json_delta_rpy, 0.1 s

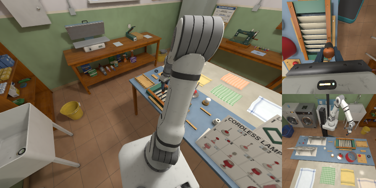R 458 -226 239, 0 0 -100, -34 94 0, 31. Base. Camera -2 125 772, 63 -21 -75, -32 -95 0

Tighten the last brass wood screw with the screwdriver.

{"arm": {"position": {"x": 0.4, "y": 0.3, "z": -0.5}, "rotation": {"roll": 0.0, "pitch": 0.1, "yaw": 11.6}, "grip": 0.01}}
